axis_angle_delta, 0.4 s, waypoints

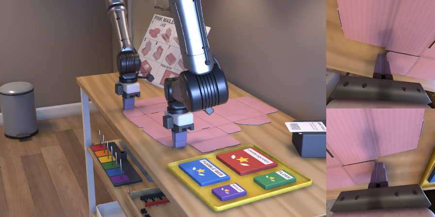R 160 -18 14, 1 -6 -100, 12 -99 6, 0. L 115 365 15, -1 6 -100, 12 -99 -6, 0. Base. Camera -397 -1339 645, 34 88 -34, 93 -36 -1

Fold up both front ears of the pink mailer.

right position: -5.7 2.6 0.1; rotation: 0.11 0.04 -0.99 7.4
left position: -0.8 2.1 0.0; rotation: -0.10 -0.05 -0.99 7.5; gripper: 0.0
base: 0.0 0.0 0.0
